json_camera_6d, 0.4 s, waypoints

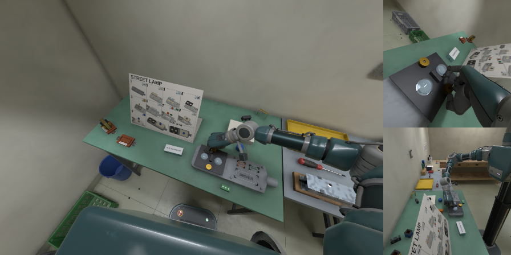R 115 119 666, -1 53 85, -99 -9 5, 5, tips 5 33 106, 29 60 108, 7 45 69, -10 42 62, -21 41 56. Base. Camera 1510, 0 -57 -82
{"arm": {"position": [0.115, 0.119, 0.666], "rotation": [-0.104, 0.844, -0.526, -0.995, -0.092, 0.050], "gripper": 0.005, "thumb": [0.005, 0.033, 0.106], "index": [0.029, 0.060, 0.108], "middle": [0.007, 0.045, 0.069], "ring": [-0.010, 0.042, 0.062], "little": [-0.021, 0.041, 0.056]}, "base": [0.000, 0.000, 0.000]}

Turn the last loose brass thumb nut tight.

{"arm": {"position": [0.115, 0.118, 0.666], "rotation": [-0.105, 0.837, -0.538, -0.994, -0.095, 0.047], "gripper": 0.000, "thumb": [0.015, 0.041, 0.104], "index": [0.023, 0.051, 0.104], "middle": [0.007, 0.045, 0.068], "ring": [-0.010, 0.042, 0.062], "little": [-0.021, 0.041, 0.056]}, "base": [0.000, 0.000, -0.001]}
